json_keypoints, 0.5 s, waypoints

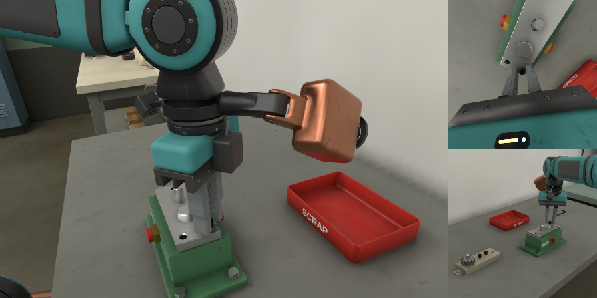R 414 -359 92, 0 0 -100, 86 52 0, 19. Camera 279 -635 323, 47 78 -42, 84 -54 -7
{"arm": {"points": [414.1, -359.4, 212.2, 397.6, -369.1, 92.2, 430.8, -349.1, 92.2]}}

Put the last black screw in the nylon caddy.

{"arm": {"points": [415.5, -359.0, 211.9, 400.1, -346.3, 92.0, 429.4, -371.7, 91.8]}}
